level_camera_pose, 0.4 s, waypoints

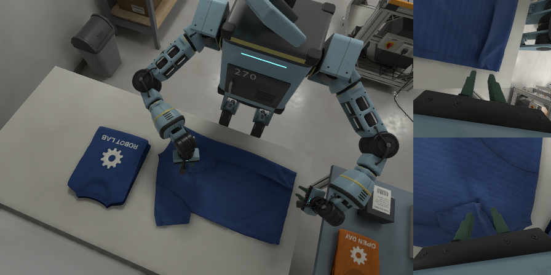R -50 1089 364, 0 100 -9, -99 -1 -12, 39. L 468 1091 243, -15 81 57, 31 -51 80, 27. Base. Camera 1159, 3 91 42, 100 -4 0
R487772341500600491401499488039 L617773311485581557531449580027 B500500500

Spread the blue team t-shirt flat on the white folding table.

L617772311485581557531449581027
